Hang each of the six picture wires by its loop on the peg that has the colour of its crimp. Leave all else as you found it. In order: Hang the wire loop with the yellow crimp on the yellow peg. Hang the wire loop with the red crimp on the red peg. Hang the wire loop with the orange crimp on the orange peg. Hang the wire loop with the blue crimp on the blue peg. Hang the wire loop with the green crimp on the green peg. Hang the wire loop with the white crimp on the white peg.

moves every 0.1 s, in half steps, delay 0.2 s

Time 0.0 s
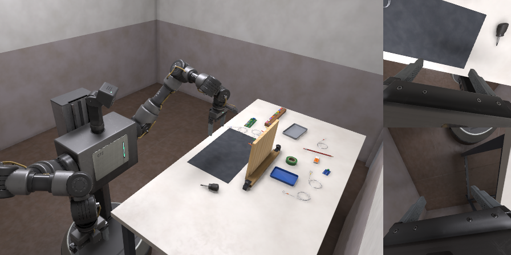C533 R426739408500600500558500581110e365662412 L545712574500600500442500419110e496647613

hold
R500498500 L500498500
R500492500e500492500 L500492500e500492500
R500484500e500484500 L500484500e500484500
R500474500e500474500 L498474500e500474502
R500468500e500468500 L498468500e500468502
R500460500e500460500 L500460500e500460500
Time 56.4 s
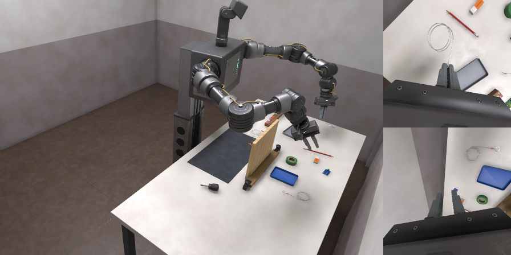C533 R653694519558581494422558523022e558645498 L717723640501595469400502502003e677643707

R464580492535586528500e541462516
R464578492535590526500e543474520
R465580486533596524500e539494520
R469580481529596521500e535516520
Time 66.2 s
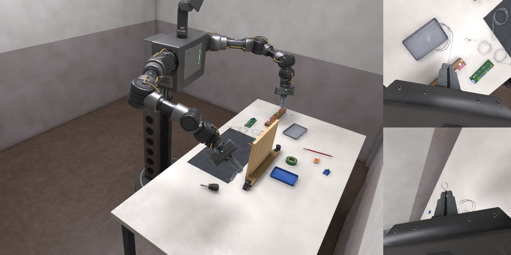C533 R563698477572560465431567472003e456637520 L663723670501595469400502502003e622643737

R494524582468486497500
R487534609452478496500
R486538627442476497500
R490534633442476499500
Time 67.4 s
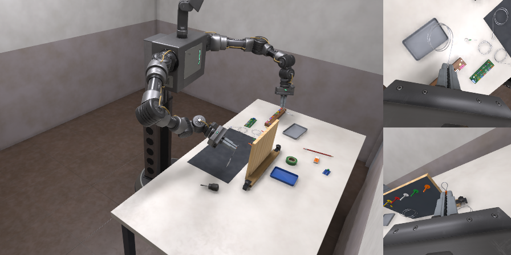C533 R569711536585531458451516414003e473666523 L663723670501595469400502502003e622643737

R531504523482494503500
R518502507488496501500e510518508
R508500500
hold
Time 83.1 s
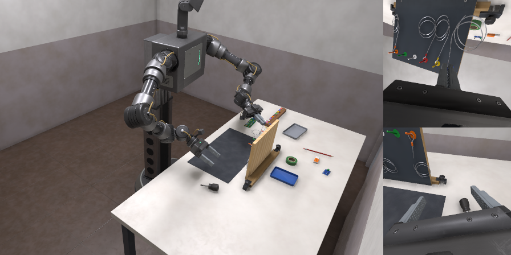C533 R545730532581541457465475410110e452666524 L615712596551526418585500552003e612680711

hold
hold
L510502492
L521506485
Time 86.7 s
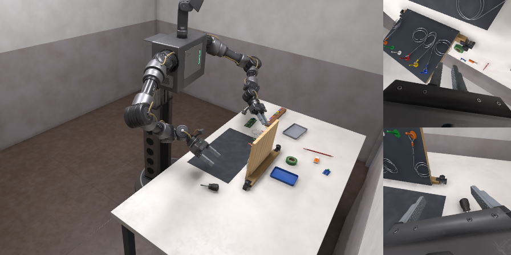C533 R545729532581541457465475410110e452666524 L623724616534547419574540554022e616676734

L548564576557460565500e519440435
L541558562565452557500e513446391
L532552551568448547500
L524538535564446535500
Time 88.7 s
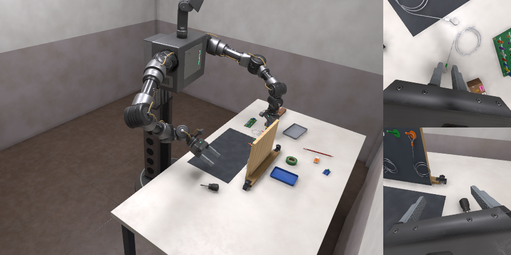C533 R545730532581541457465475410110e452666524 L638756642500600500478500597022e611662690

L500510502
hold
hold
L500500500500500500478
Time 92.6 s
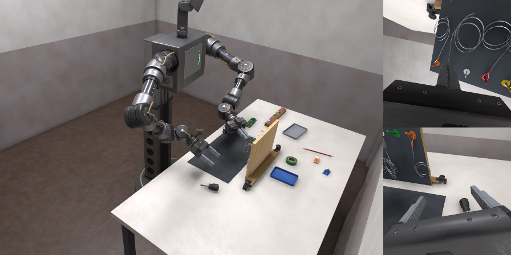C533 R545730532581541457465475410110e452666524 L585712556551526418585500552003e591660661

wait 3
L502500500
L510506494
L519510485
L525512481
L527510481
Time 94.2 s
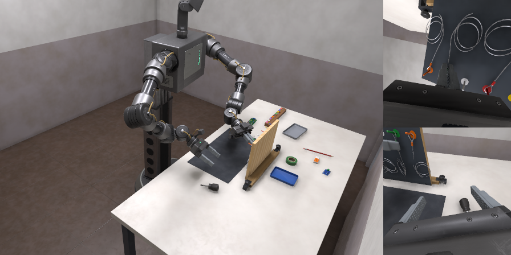C533 R545730532581541457465475410110e452666524 L593716550551526418585500552004e588665660

hold
hold
hold
hold
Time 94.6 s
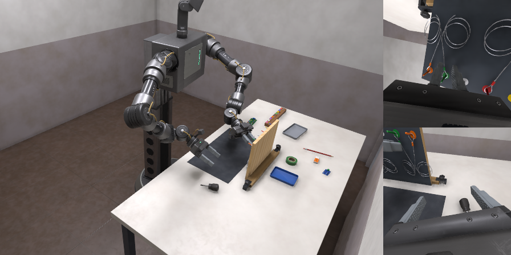C533 R545730532581541457465475410110e452666524 L593716550551526418585500553022e588665660

hold
hold
hold
hold
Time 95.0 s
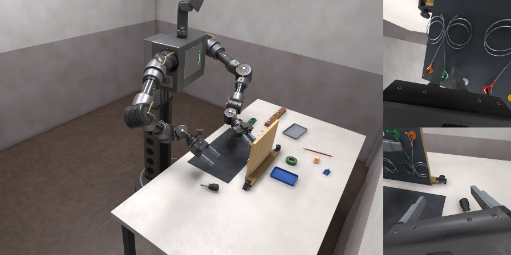C533 R545730532581541457465475410110e452666524 L593716550551526418585500552022e588665660

hold
hold
hold
hold
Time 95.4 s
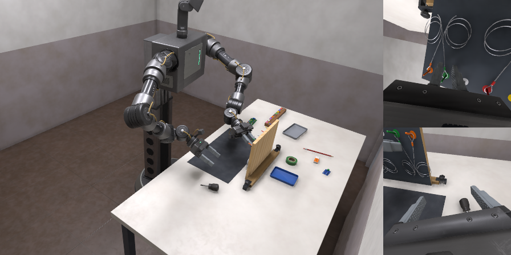C533 R545730532581541457465475410110e452666524 L593716550551526418585500552022e588665660

L483494515
L465488530498500502500
L459482556491502516500
L464482578481504533500
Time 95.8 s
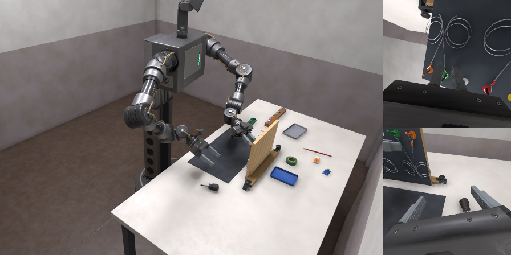C533 R545730532581541457465475410110e452666524 L592716551551526418585500552022e589665660

L487488599471506557500
L511496608466506578500
L531504611470502589500
L539510606476496595500e575532653
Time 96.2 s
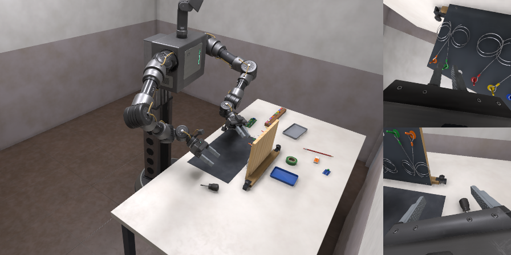C533 R545730531581541457465475410110e452666524 L585713565543526414584524549022e599662670

L543514600486492597500e561520647
L544520592494486594500e546506632
L544526586504482590500e535490611
L542532580514476585500e526478585
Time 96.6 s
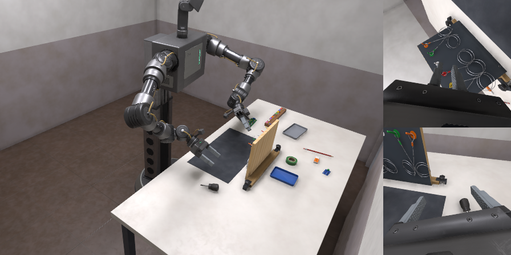C533 R545729532581541457465475410110e452666524 L592714586526533409551575542022e613667697

L543532572522472581500e521464561
L541536568528466577500e516460539
L541540564533460573500e513454517
L539542564539452568500
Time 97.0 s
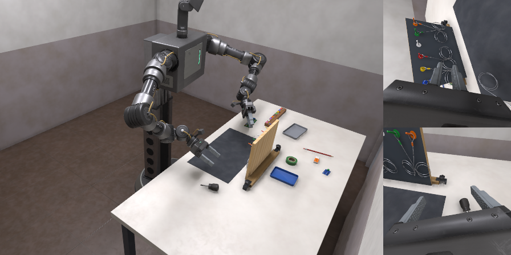C533 R545729532581541457465475410110e452666524 L601721603514554417487584553022e620662717

L539544560545446564500
L537548558551440558500
L534548552552432550500
L530550549554428544500
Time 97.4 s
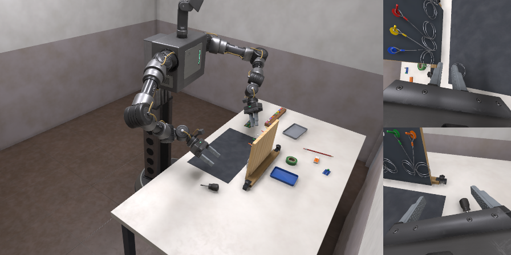C533 R545730532581541457465475410110e452666524 L607728614508575435441556558022e621656717

L526548543554424536500e478490409
L522548539551422528500e472496403
L517546531547422520500
L511542524539426514500
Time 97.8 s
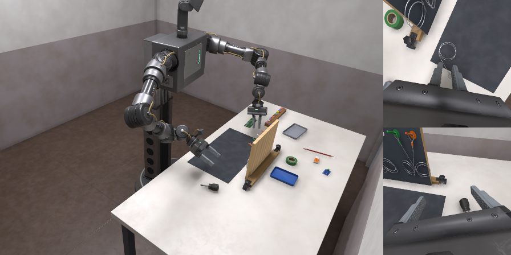C533 R545729532581541457465475410110e452666524 L614738624504595468407515533022e618653704

L505532514527442511500
L502522508516458505500e478510457
L500512504510474502500e485498473
L500506502504486500500e493490482
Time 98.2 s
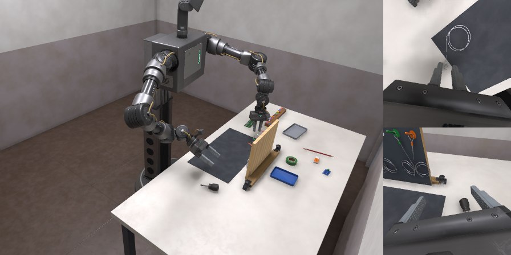C533 R545730531581541457465475410110e452666524 L616746629501600495401500487022e612656689

L500502500502494500500
hold
L500500500
hold
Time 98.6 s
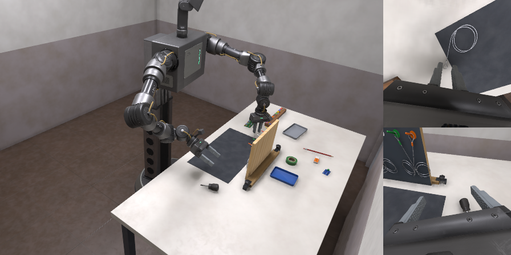C533 R545730532581541457465475410110e452666524 L616748629500600500403500474022e610655685

hold
L500522502500496500500
L502542502500492500500
L502554502500492500500
L502548502500494500500
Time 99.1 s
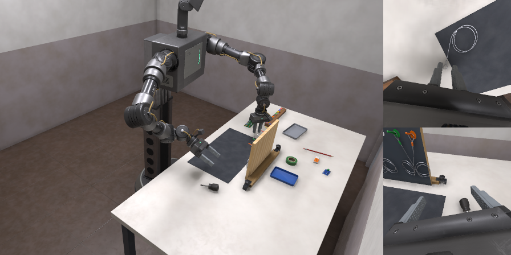C533 R545729532581541457465475410110e452666524 L616749629500600500404500473022e610656685

L500534500
L500518500
L498508500
hold
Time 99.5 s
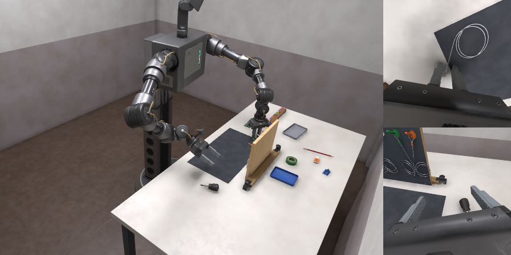C533 R545730532581541457465475410110e452666524 L617759629500600500405500469022e608663683

hold
L498504502500500500478
hold
hold
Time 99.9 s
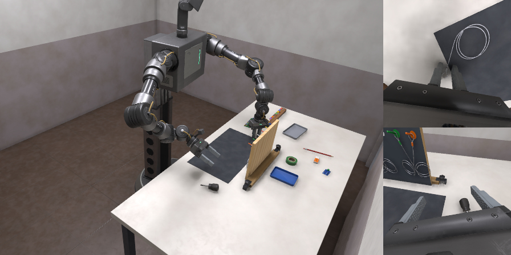C533 R545730532581541457465475410110e452666524 L617759629500600500405500469022e608663683

hold
hold
hold
hold
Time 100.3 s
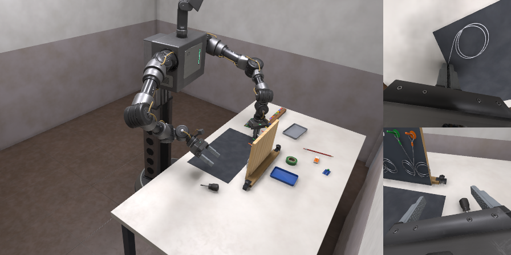C533 R545730532581541457465475410110e452666524 L616759630500600500405500469004e608663683

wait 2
L502482500
L502460500500504500500
L498448500496520500500
L488452503490540498500
L468460501480562497500e535468558
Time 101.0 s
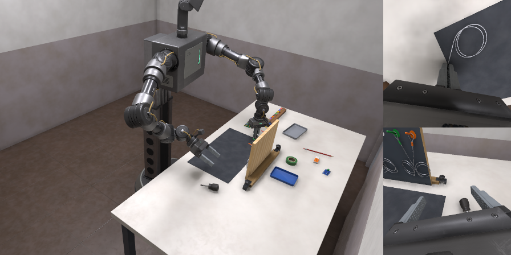C533 R545730532581541457465475410110e452666524 L616754629500600500404500471003e610659685

L452464502470578495500e540472578
L436466499459588490500e538484590
L428464495453586484500e532492595
L423462488451584474500
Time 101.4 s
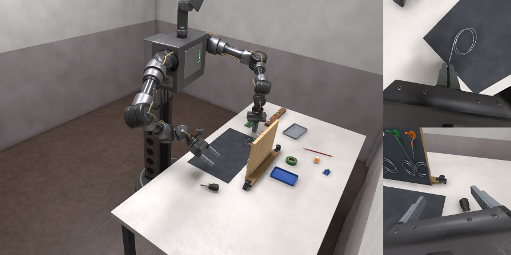C533 R545730532581541457465475410110e452666524 L611747630501599487400502508003e615654694

L425458481450578466500
L429456471452574456500
L432458463452570448500
L442458455455564440500e497536522
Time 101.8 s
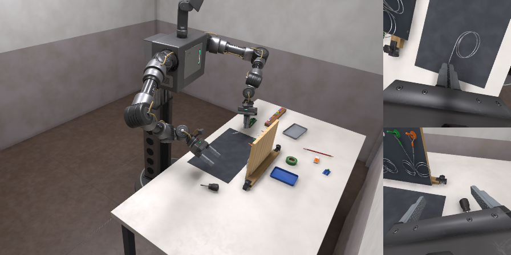C533 R545729532581541457465475410110e452666524 L597739627501590456423528557003e620654711

L452458450461556436500e494540508
L461458444469548433500
L469462439475542429500
L479464433479536427500
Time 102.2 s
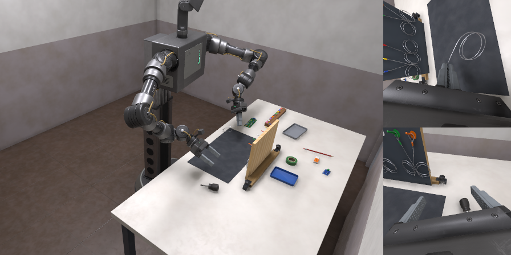C533 R545729532581541457465475410110e452666524 L584730618508569428478572566003e619662715

L487464429483532425500e480534453
L496464418488526418500e477514425
L506462406494522410500
L515464393502518406500
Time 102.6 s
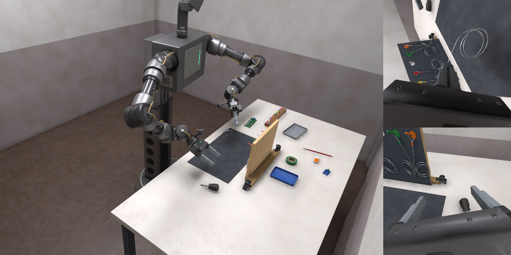C533 R545729532581541457465475410110e452666524 L580723606518554418525578557003e616668709

L527462383508514404500
L539466382512508407500
L543470390516502417500
L540480412515498437500
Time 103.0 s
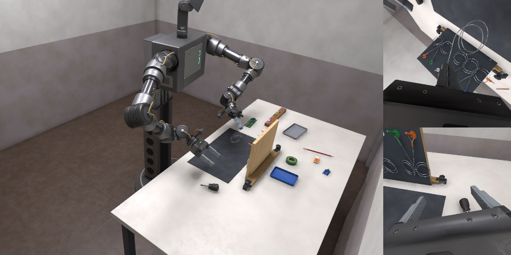C533 R545730532581541457465475410110e452666524 L583716586535538414573546550003e610663686

L533488438512498459500
L524494467507498480500
L515498483504500490500
L506500494
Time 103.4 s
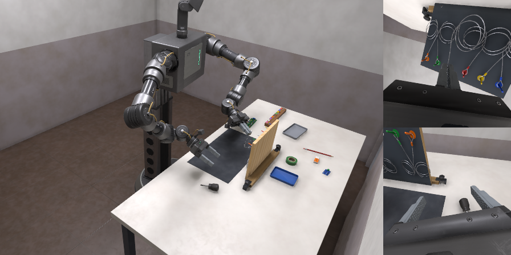C533 R545730531581541457465475410110e452666524 L590712568549527417585505552003e600657670

hold
hold
L500500500
hold
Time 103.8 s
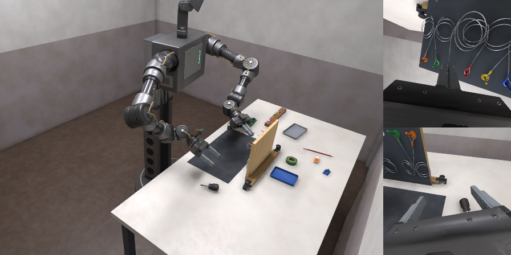C533 R545730532581541457465475410110e452666524 L592712566550526418585500552003e599657668

hold
hold
hold
hold
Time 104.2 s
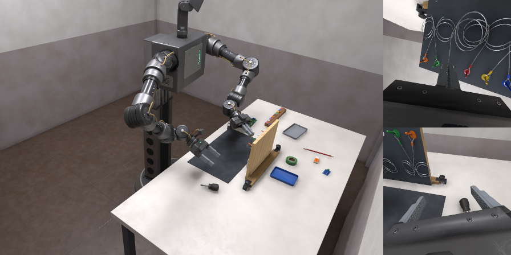C533 R545730532581541457465475410110e452666524 L592712566550526418585500552003e599657668

hold
L512504493
L521508485
L529510481
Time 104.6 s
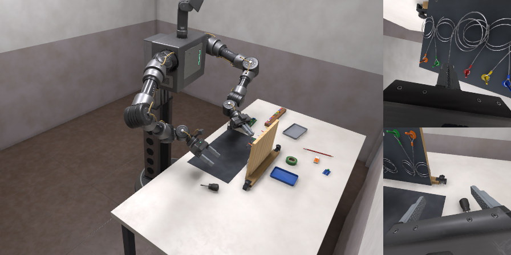C533 R545730532581541457465475410110e452666524 L592712566550526418585500552003e599657668

L527510479
L525510483
L521510485
L514508491
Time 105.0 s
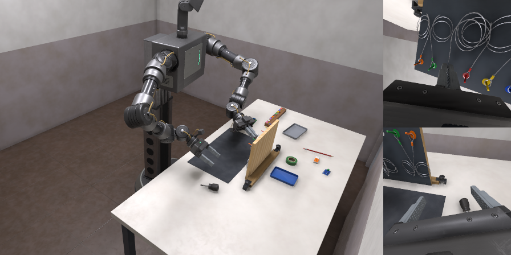C533 R545730532581541457465475410110e452666524 L597714562550526418585500552003e598659668

L506506496500500500519
L502504500
hold
hold
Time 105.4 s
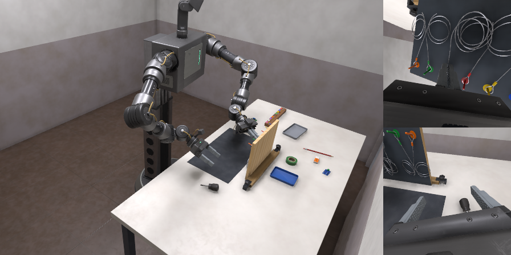C533 R545730532581541457465475410110e452666524 L600715560550526418585500552003e597661667

hold
hold
hold
hold
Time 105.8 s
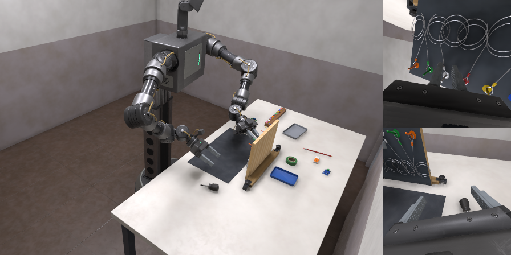C533 R545730532581541457465475410110e452666524 L600716560550526418585500552022e597661667

hold
hold
hold
hold
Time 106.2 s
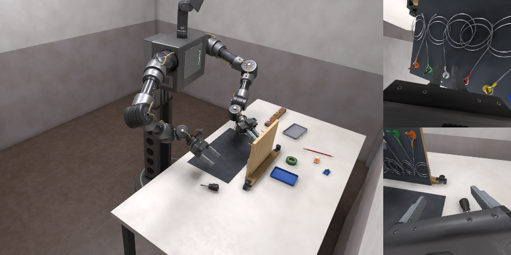C533 R545730532581541457465475410110e452666524 L600716560550526418585500552022e597661667

hold
hold
L483494515
L461488530500500500540
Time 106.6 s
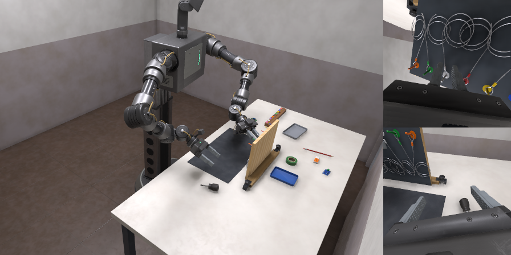C533 R545730532581541457465475410110e452666524 L600716560550526418585500552022e597661667

L436478549500500500540
L421474560500500500540
L426476553500500500540
L444482539500498500540
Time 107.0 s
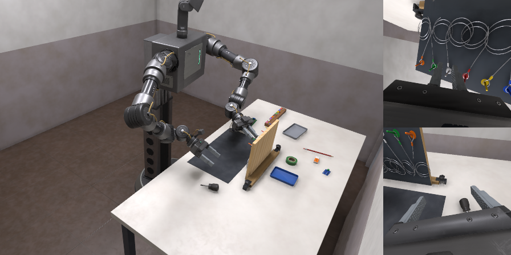C533 R545730532581541457465475410110e452666524 L594714565550526418585500552025e598658668

L467490524500498500540
L483494513500500500540
L494498504500500500527
hold
